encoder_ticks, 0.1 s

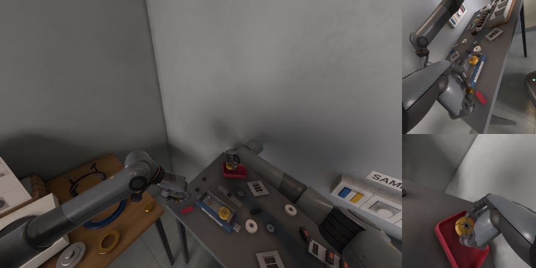R joints 55 29 -53 70 51 -52 14, 720 -57 53, 1 0 -100, 84 54 1, 23, tips 16 19 123, 26 73 125, 6 45 64, -14 42 57. L joints 6 61 -15 138 77 -71 -20, 419 156 121, 0 -1 -100, -33 95 -1, 4, tips 17 -31 107, 25 -58 109, 6 -44 66, -13 -41 58. Torso joints 694. Base. Camera 138 16 620, 83 15 -54, 18 -98 0
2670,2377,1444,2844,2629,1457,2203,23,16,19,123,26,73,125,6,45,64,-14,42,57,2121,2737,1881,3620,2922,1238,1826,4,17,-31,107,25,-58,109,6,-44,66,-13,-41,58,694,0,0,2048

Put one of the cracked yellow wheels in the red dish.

2667,2372,1442,2835,2628,1465,2198,9,18,29,122,25,62,123,6,45,64,-13,42,57,2121,2737,1881,3620,2922,1238,1826,0,18,-33,106,25,-55,108,6,-44,66,-13,-41,58,694,0,0,2048
